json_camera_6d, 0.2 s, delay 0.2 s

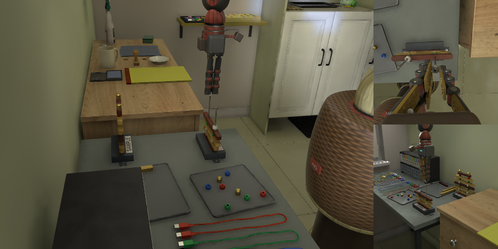R 78 -123 1087, -2 89 46, -20 -45 87, 13. Base. Camera 1384, 3 -89 -46
{"arm": {"position": [0.078, -0.123, 1.087], "rotation": [-0.979, 0.074, -0.189, -0.202, -0.454, 0.868], "gripper": 0.013}, "base": [0.000, 0.000, 0.000]}

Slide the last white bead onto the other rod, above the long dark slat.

{"arm": {"position": [0.078, -0.094, 1.101], "rotation": [-0.979, 0.073, -0.190, -0.202, -0.454, 0.868], "gripper": 0.000}, "base": [0.000, 0.000, 0.000]}
